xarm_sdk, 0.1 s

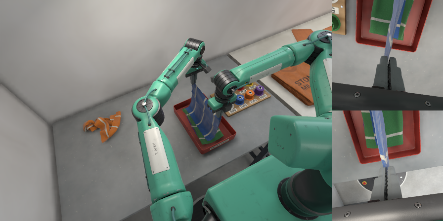R 442 -123 256, 0 -3 -100, 1 -100 3, 2. L 678 -126 260, 0 -2 -100, 0 100 -2, 2. Base. Camera 87 242 957, 56 -18 -80, -42 -90 -9
right.set_servo_cartesian([441.8, -123.2, 256.2, 178.4, -0.2, 0.7])
right.set_gripper_position(17)
left.set_servo_cartesian([678.0, -125.6, 260.1, -179.1, 0.0, -180.0])
left.set_gripper_position(18)
base.move(0.0, 0.0, 0.0)

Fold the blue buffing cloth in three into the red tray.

right.set_servo_cartesian([442.7, -142.7, 237.9, 175.9, 0.0, 0.7])
right.set_gripper_position(1)
left.set_servo_cartesian([679.0, -144.9, 241.9, -176.4, 0.3, -180.0])
left.set_gripper_position(0)
